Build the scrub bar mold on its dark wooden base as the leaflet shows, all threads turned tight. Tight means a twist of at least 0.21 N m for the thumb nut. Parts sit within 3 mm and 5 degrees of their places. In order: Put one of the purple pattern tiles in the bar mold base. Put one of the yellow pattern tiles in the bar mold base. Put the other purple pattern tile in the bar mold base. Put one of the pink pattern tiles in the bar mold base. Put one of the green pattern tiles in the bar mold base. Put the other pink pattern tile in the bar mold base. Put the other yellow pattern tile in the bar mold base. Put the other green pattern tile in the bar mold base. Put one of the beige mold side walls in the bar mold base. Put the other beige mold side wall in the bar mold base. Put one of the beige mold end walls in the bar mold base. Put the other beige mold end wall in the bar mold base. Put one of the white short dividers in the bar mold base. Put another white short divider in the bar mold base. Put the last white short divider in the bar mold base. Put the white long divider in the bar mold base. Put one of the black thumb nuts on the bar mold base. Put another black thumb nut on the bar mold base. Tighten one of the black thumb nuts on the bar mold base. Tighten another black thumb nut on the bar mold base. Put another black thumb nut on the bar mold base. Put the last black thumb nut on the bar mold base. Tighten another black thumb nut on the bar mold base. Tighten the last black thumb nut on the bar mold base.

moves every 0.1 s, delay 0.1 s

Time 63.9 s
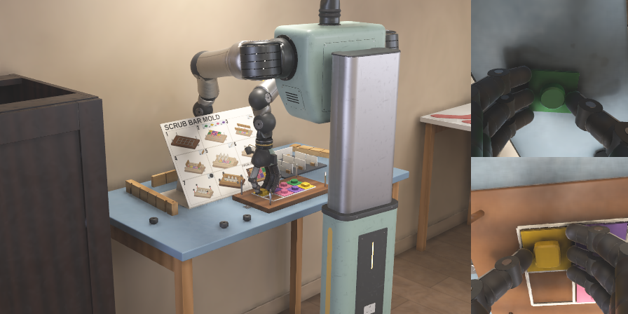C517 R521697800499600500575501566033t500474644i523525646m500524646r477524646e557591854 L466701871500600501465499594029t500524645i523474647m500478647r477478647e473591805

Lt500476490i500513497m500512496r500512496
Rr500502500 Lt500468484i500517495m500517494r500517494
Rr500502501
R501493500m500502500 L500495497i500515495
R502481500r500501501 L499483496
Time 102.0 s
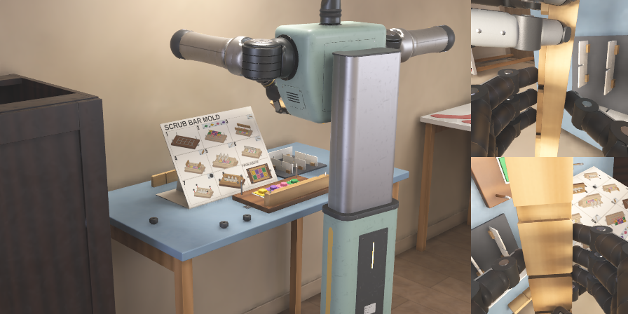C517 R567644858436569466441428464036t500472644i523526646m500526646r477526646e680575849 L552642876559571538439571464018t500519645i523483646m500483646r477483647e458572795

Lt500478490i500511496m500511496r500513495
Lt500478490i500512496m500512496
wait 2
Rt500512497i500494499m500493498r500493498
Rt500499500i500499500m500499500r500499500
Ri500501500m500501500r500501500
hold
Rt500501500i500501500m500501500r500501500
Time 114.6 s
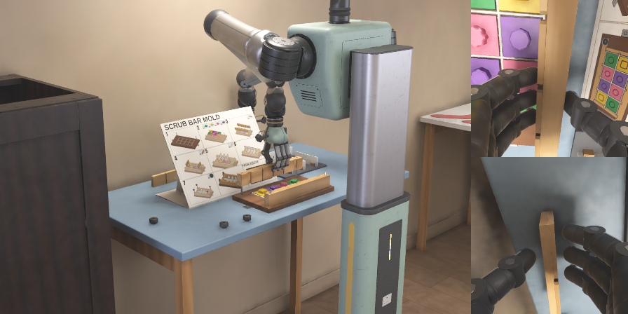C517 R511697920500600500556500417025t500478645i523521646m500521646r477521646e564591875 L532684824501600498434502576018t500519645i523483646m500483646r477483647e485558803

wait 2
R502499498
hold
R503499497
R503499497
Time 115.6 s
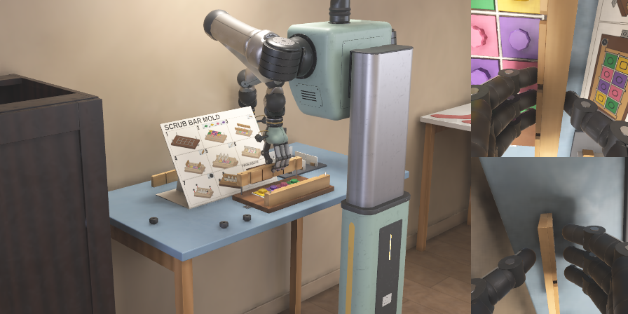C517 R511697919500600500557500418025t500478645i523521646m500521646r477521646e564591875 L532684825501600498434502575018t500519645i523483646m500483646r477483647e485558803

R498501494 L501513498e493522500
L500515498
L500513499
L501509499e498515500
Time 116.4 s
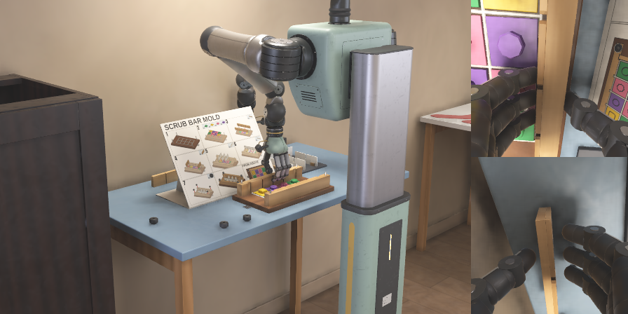C517 R510698919500600500557500418025t500478645i523521646m500521646r477521646e564592874 L532693824501600498434502575018t500519645i523483646m500483646r477483647e482571803

hold
hold
Rt500501500i500499500m500499500r500499500 Lt500484494i500509497m500508498r500509497
Rt500505500i500495500m500496500r500495500 Lt500494498i500503499m500503499r500503499
Lt500501500i500499500m500499500r500499500
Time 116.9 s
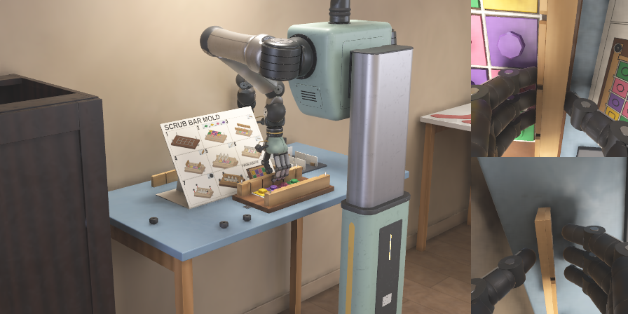C517 R511698919500600500557500418024t500478645i523520646m500520646r477521646e563592874 L532693824501600498434502576019t500519645i523483647m500483647r477483647e482571803

Rt500505500i500495500m500496500r500495500
Rt500505500i500495500m500496500r500495500 Lt500501500i500499500m500499500
Rt500504500i500495500m500496500r500495500 Lr500499500
Rt500505500i500495500m500496500r500495500 Lt500503500i500497500m500497500r500497500
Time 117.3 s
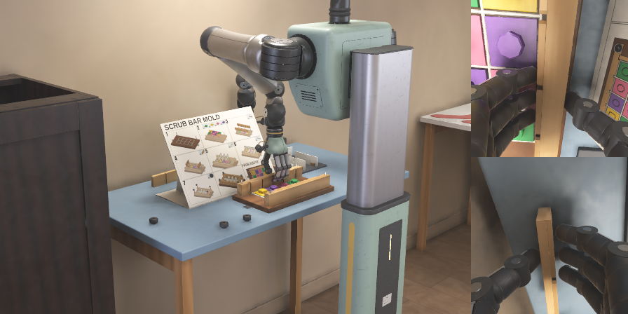C517 R510698919500600500557500418012t500484645i523513647m500515646r477514647e563592874 L532693824500600498434502576023t500521645i523481647m500481647r477481647e482571803

Rt500505500i500495500m500496500r500495500 Lt500507500i500493500m500493500r500492500
Rt500499500i500500499m500496500r500499500 Lt500508500
Ri500500499m500495500r500500499 Lt500504500
Rt500507497i500496498m500498499r500496498 Lr500498500
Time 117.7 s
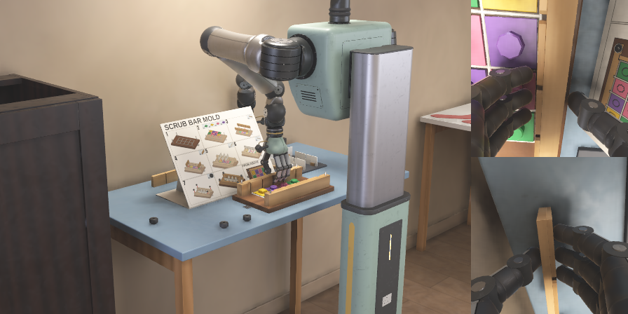C517 R510698919500600500557500418009t500484646i523512647m500512647r477512647e564592874 L532693824500600498434502575034t500527645i523475647m500475647r477475647e482571803

Rt500521491i500489497m500493497r500490496
Rt500530484i500484494m500488494r500485494
Rt500531482i500482493m500485493r500483493
R502496497i500482492r500482492 L500497499
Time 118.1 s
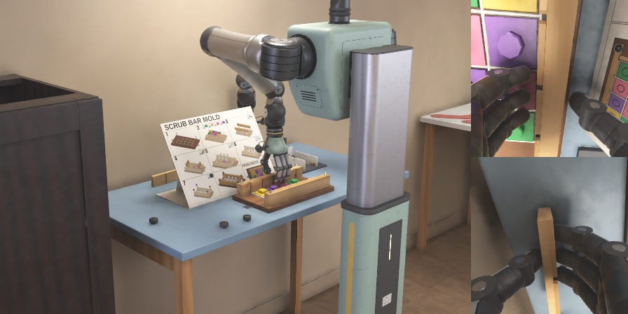C517 R511698919500600500557500418006t500487645i523511646m500511646r477511646e564592874 L532693824500600498434502575036t500528645i523474647m500474647r477474647e482571803

R502486497 L500488499
R503474497500499500500 L500476499
R506461491500494499500 L500464498
R512452482500490499500 L500454498
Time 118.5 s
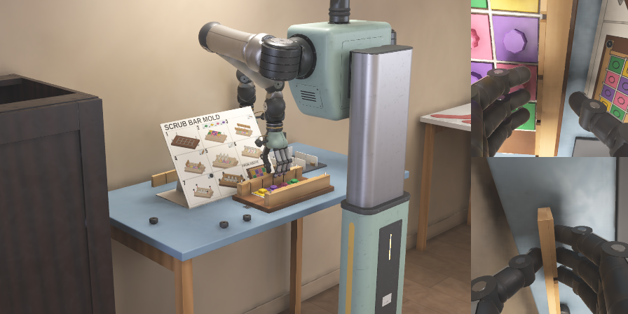C517 R511691918500600500558500419006t500487645i523511647m500511646r477511646e566587877 L531686825501600498434502575036t500528645i523474647m500474647r477474647e481567802

R521455468500487499500e538465525 L500445498
R529465457500484499500 L500440498500499500500
R533478451500481499500e537476516 L500438499e497456480
R534489447500480498500e529481510 L499438499e499456478
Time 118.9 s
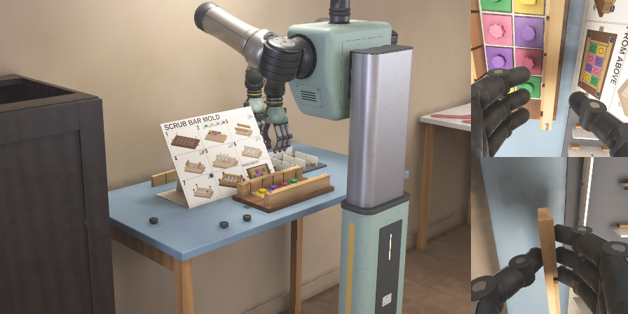C517 R522673901501600501577500436005t500487644i523511647m500511646r477511646e587568889 L532659824501600499434501575036t500528645i523474647m500474647r477474647e478546794

R535496445500479498500e523489507 L495438499500499501500
R535499445500477498500e519492505 L488440500
R534500444500476498500 L477444501499499500500
R531500443500476498500 L466451503
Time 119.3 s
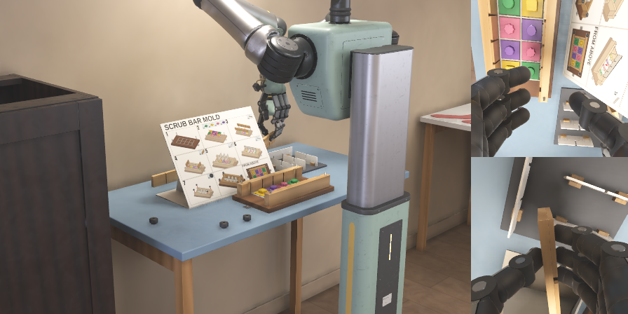C517 R537672878503600503593498464005t500487644i523511647m500511646r477511646e597564891 L527633825500600499433501574036t500528645i523474647m500474647r477474647e475530781

R524500440500476498500 L454463505500499500500
R517500439500475498500 L446476505500499500500
R508500437501475498500e464498488 L440487506500499500500e486497475
R499500436501476498500e451498480 L439494507500499500500e488500481
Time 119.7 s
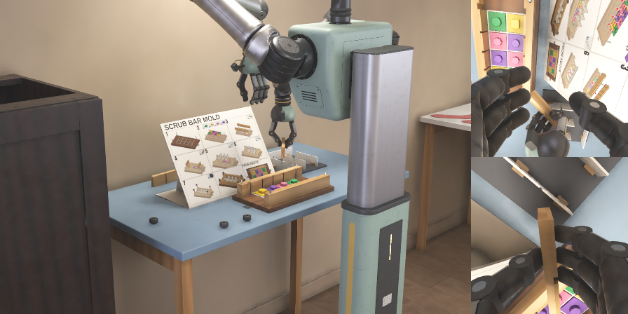C517 R544672855504600505600497496005t500487644i523511647m500511646r477511646e594564891 L508622828501600499432501574036t500528645i523474647m500474647r477474647e470526770

R489500437501476498500 L439498506500499500500e490503486
R482500437501476499500t500529483i500481491 L439499506
R476499440501478499500 L439499507501498501500
R473499442500480500500 L440500507
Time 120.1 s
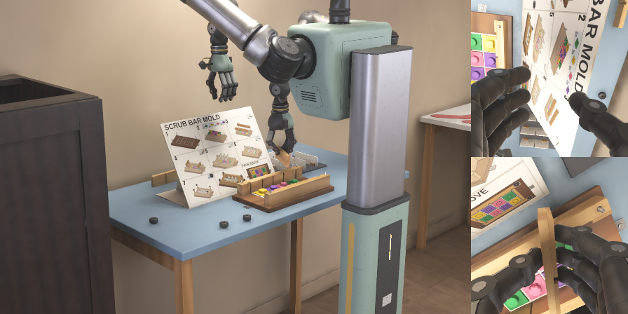C517 R537672829503600508595494531005t500487644i523511646m500511646r477511646e570564880 L481621832501600499431502573036t500528645i523474647m500474647r477474647e465526762

R471500442500481500500 L440500507
R472501444501482500500 L442501508500499501500
R472503446501484500500 L442506508e500510515
R475506450500487500500 L444513508501499501500e499514518
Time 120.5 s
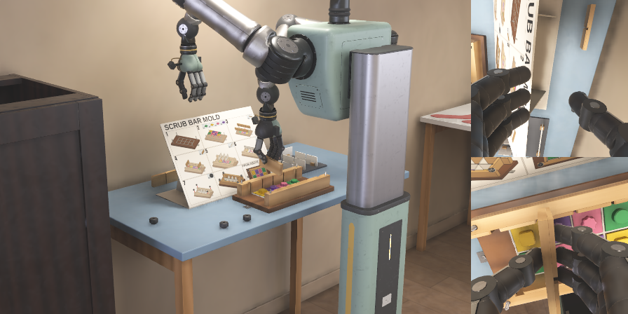C517 R522673802502599510581493558005t500487644i523511646m500511646r477511646e544567854 L451622836501600499430501571036t500528645i523474647m500474647r477474647e463530764

R483511464500491501500 L449525508501499501500e494527520
R492514481500495501500 L458537507e490538520
R497510494 L470549506500499501500e487546517
L482555505e488546513
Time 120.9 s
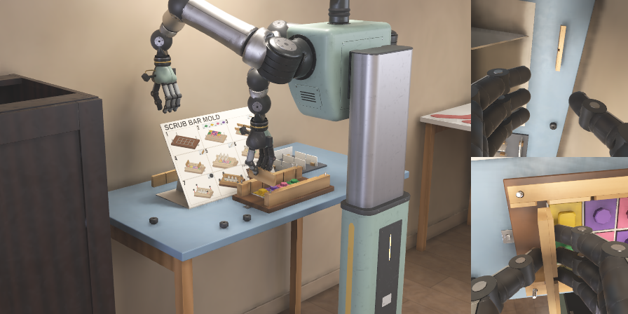C517 R517678791500599511575493566005t500487644i523511646m500511646r477511646e538570844 L432635838501600499429501571036t500528645i523474647m500474647r477474647e460540770

L493560502501499501500e489546509
R503499499 L500561500e491546507
L502559499e494546507
L502555500
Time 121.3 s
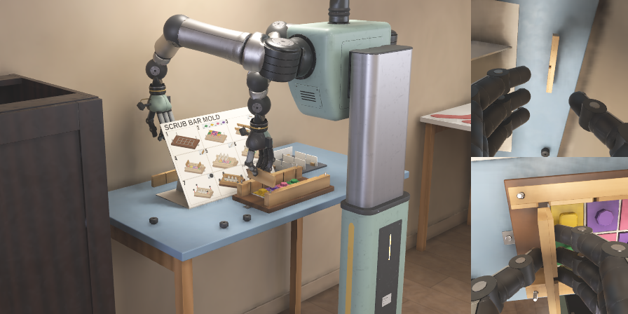C517 R517678791500599510575493566005t500487644i523511646m500511646r477511646e538571843 L428664839500600500428501570036t500528645i523474647m500474647r477474647e455564775

L503542500
L503527500
L502513500
Rt500528484i500480490
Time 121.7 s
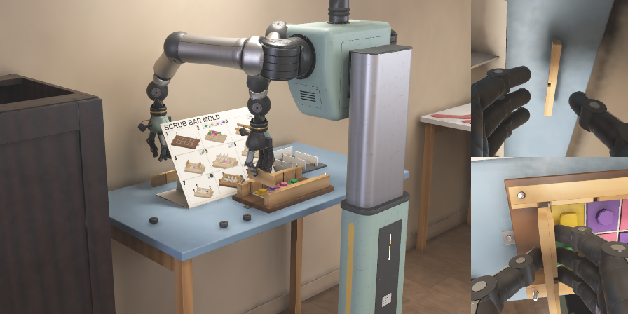C517 R517678792500599510575493566005t500487644i523511646m500511646r477511646e538571843 L428678839500600500428500570036t500528645i523474647m500474647r477474647e455573777

L502498499500499500500
L502498499
hold
hold
hold
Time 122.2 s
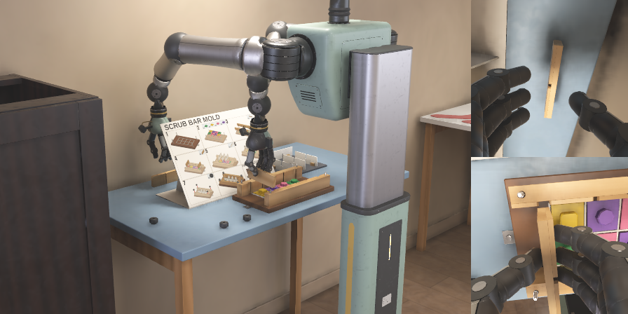C517 R517678791500599510575493566005t500487644i523510646m500511646r477511646e538571843 L428678839500600500428500569036t500528645i523474647m500474647r477474647e456573777

R501499501 L503498500
R501499502 L504498501
hold
hold
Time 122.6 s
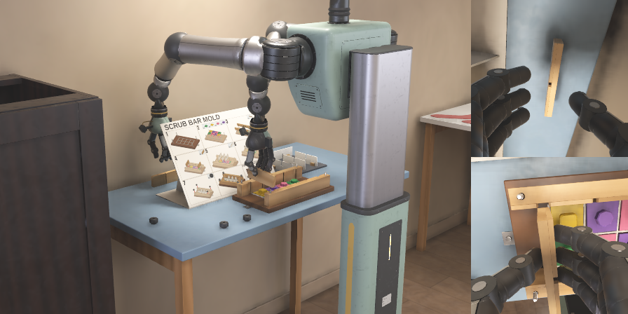C517 R517678792500599510575493566005t500487644i523510646m500511646r477511646e538570844 L429677839500600500428500569036t500528645i523474647m500474647r477474647e456573777

hold
R500502500501501499500
R499505500501502498500
R500505500
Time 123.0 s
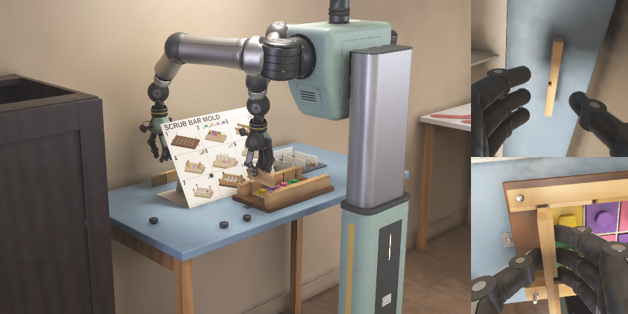C517 R516680792502599511576491564005t500487644i523510646m500511646r477511646e538571843 L429677839500600500428500569036t500528645i523474647m500474647r477474647e456573777

R501504500
R502504500
R502504500 L502499500
R502505499
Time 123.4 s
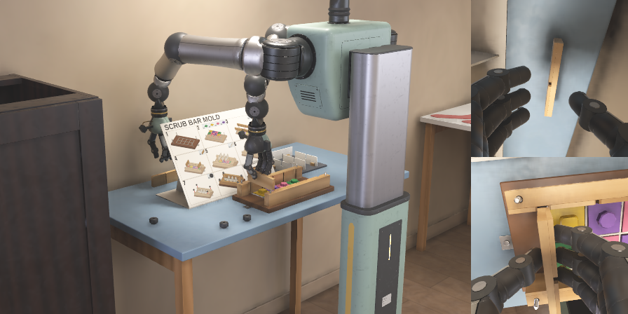C517 R516681792502599511576491564005t500487644i523510646m500511646r477511646e538572842 L429677839500600500428500569036t500528645i523474647m500474647r477474647e456573777

R503505498
R503505498499500500500
R502505500498500499500
R501505501497500498500
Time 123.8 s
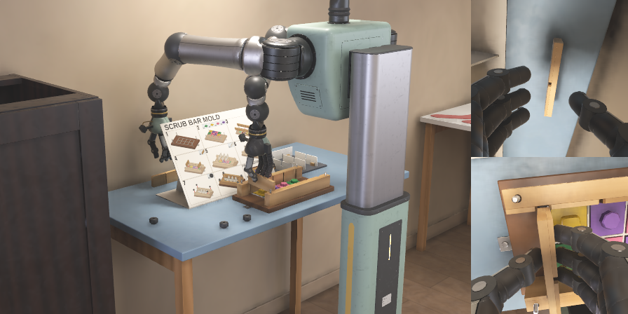C517 R516684792503599510576491564005t500487644i523510646m500511646r477511646e538575843 L429678839500600500428500569036t500528645i523474647m500474647r477474647e456573777

R500505501497500497500
R501503500498500498500
hold
hold
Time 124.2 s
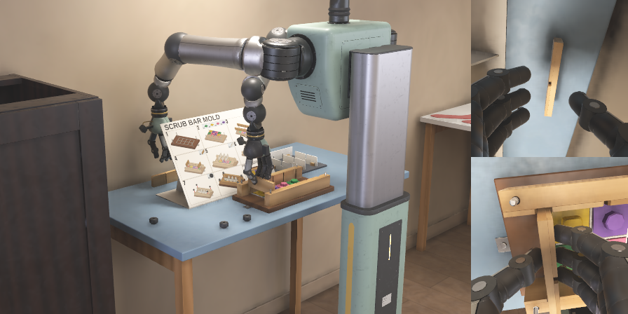C517 R516686792505600507576491564005t500487644i523510646m500511646r477511646e538576844 L429678839500600500428500569036t500528645i523474647m500474647r477474647e456573777

hold
hold
Rt500527485r500481491
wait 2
R501506500499500499500 L500512501501502500500
R501513500498500498500e501514502 L499525502501503500500
R501515500e503519504 L499534502500503500500e510531514
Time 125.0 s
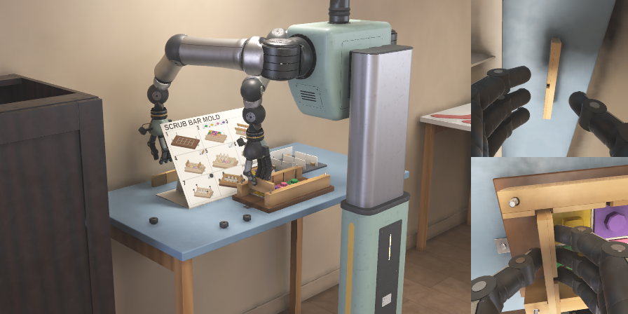C517 R516689792507600506576491565005t500487645i523510646m500511646r477511646e538579844 L428683840501600500429500571036t500528645i523474647m500474647r477474647e457577779

R501513500e503518503 L499535502500503501500e511534515
R502510500e502512502 L501531500
R502506500 L502522499
L502511499
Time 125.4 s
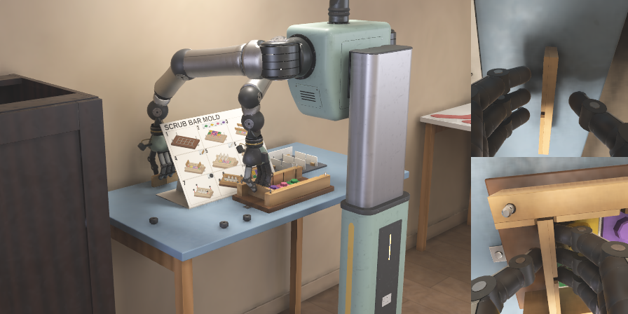C517 R516693792507600505576491565005t500487645i523510646m500511646r477511646e539584845 L427695841500600500431500573036t500528645i523474647m500474647r477474647e460586782

hold
Ri500480489 L502499499500500500500
hold
Rt500521490i500484493m500488495r500486494 Lt500498500i500502500m500502500r500503500
Rt500507497i500494498m500496498r500495498 Lt500495500i500506500m500506500r500506500
Rt500499500i500500501m500501500r500501500
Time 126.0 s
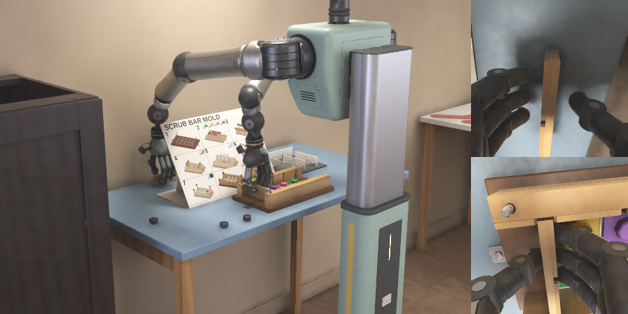C517 R516693792507600505576491565006t500487645i523510646m500511646r477511646e539584845 L428697841500600500431500573034t500527645i523475647m500475647r477475647e461588783

Ri500501500 Lt500495500i500506500m500506500r500506500
Rm500501500r500501500 Lt500495500i500506500m500506500r500506500
Rt500500499i500501500m500501500 Lt500495500i500506500m500506500r500506500
Rt500498500i500503500m500503500r500503500 Lt500495500i500506500m500506500r500506500
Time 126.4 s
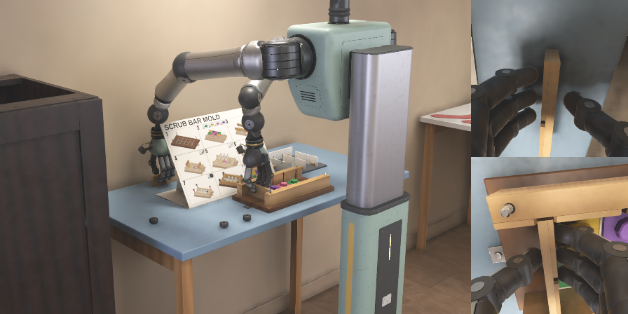C517 R516693792507600505576491565010t500485645i523512647m500513646r477513647e539584845 L428697841500600500431500573023t500522645i523481647m500481647r477481647e461588783

Rt500493500i500508500m500506500r500507500 Lt500495500i500506500m500506500r500506500
Rt500492500m500506500 Lt500495500i500506500m500506500r500506500
Rt500495500 Lt500495500i500506500m500506500r500506500
Ri500502500 Lt500500501i500506499m500506499r500506499
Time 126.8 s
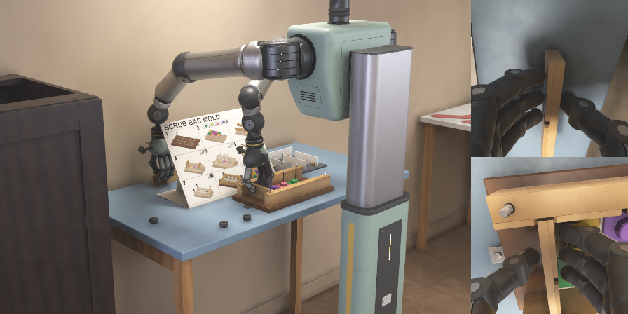C517 R516693792507600505576491565019t500480645i523518647m500518646r477518647e539584845 L428697841500600500431500573011t500517645i523488647m500488647r477488647e461588783

Lt500494497i500504498m500504498r500504498
Lt500481491i500509496m500509496r500509496
Lt500470483i500513493m500514493r500514493
R501498500 L502497500t500469482i500515492m500516492r500516492
